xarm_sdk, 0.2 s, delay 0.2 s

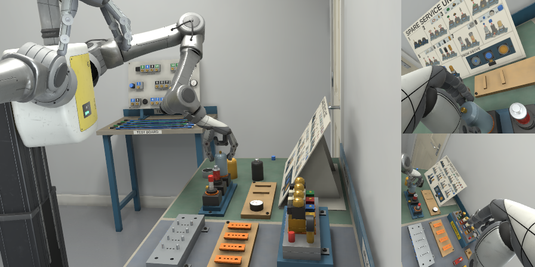R 264 -423 522, 0 0 -100, 94 34 0, 104, tips 9 -10 133, 25 112 135, 7 113 135, -11 113 131. L 522 59 123, 0 0 -100, -99 -14 0, 42, tips 14 -22 134, 26 -80 135, 7 -79 135, -11 -44 71. Base. Camera 464 -1282 535, 0 97 -24, 100 -2 -8
right.set_servo_cartesian([264.4, -422.6, 521.7, -179.9, -0.1, 110.0])
right.set_gripper_position(850)
right.move_thumb(8.8, -10.0, 133.1)
right.move_index(24.9, 112.3, 134.9)
right.move_middle(6.5, 112.7, 135.3)
right.move_ring(-11.4, 113.1, 131.3)
left.set_servo_cartesian([522.3, 58.7, 122.9, 179.9, 0.2, -81.8])
left.set_gripper_position(341)
left.move_thumb(13.9, -22.0, 134.0)
left.move_index(25.6, -80.3, 135.1)
left.move_middle(6.9, -79.2, 135.2)
left.move_ring(-10.7, -43.5, 71.2)
base.move(0.0, 0.0, 0.0)

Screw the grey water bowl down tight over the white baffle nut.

right.set_servo_cartesian([264.3, -422.5, 521.8, -179.9, -0.1, 110.0])
right.move_thumb(8.8, -9.9, 133.1)
right.move_index(24.9, 112.2, 134.9)
right.move_ring(-11.4, 113.1, 131.4)
left.set_servo_cartesian([522.2, 58.7, 123.0, 179.9, 0.2, -81.8])
left.set_gripper_position(280)
left.move_thumb(14.7, -26.0, 133.9)
left.move_index(25.6, -74.5, 135.1)
left.move_middle(6.9, -76.0, 135.1)
left.move_ring(-10.7, -43.8, 70.4)
